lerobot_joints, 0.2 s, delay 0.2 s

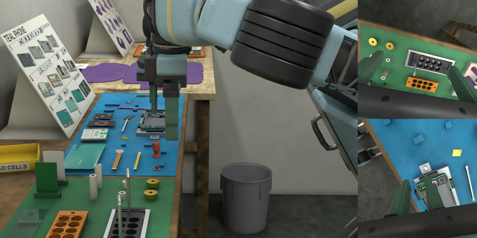R joints 131 47 -101 119 -85 84 -8, 445 -197 78, 1 0 -100, 98 -18 1, 24. L joints 149 57 -100 126 111 -92 71, 395 238 182, 1 0 -100, -4 100 -1, 110. Torso joints 365. Base. Camera 346 1180 477, 4 -95 -29, -100 -4 0
{"right_j1.pos": 131.0, "right_j2.pos": 47.4, "right_j3.pos": -100.7, "right_j4.pos": 119.3, "right_j5.pos": -85.3, "right_j6.pos": 83.7, "right_j7.pos": -8.4, "right_grip.pos": 22, "left_j1.pos": 148.8, "left_j2.pos": 56.8, "left_j3.pos": -100.2, "left_j4.pos": 126.3, "left_j5.pos": 110.5, "left_j6.pos": -91.8, "left_j7.pos": 70.7, "left_grip.pos": 100, "t1.pos": 364.5, "forward.pos": 0.0, "left.pos": 0.0, "turn_left.pos": 0.0}

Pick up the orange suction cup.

{"right_j1.pos": 129.3, "right_j2.pos": 31.2, "right_j3.pos": -98.9, "right_j4.pos": 112.9, "right_j5.pos": -84.4, "right_j6.pos": 83.4, "right_j7.pos": 23.7, "right_grip.pos": 27, "left_j1.pos": 148.8, "left_j2.pos": 56.8, "left_j3.pos": -100.2, "left_j4.pos": 126.3, "left_j5.pos": 110.5, "left_j6.pos": -91.7, "left_j7.pos": 70.7, "left_grip.pos": 100, "t1.pos": 364.3, "forward.pos": 0.0, "left.pos": -0.2, "turn_left.pos": 0.0}
